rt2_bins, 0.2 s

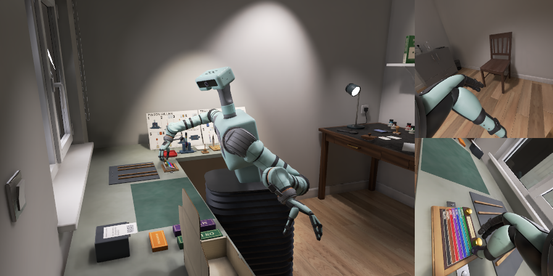R 424 -443 49, 0 0 -100, 67 74 1, 24, tips 12 21 105, 20 58 105, 6 58 106. L -48 627 116, 23 52 -82, 91 -42 -2, 81, tips 13 10 103, 18 -89 104, 3 -90 105. Base. Camera 316 1463 649, -9 -97 -24, -100 9 -2

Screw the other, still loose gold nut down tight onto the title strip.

0 128 128 126 127 129 140 178 128 128 128 128 128 128 128 128 128 128 128 128 128 128 128 0 128 128 128 128 128 128 128 128 128 128 128 128
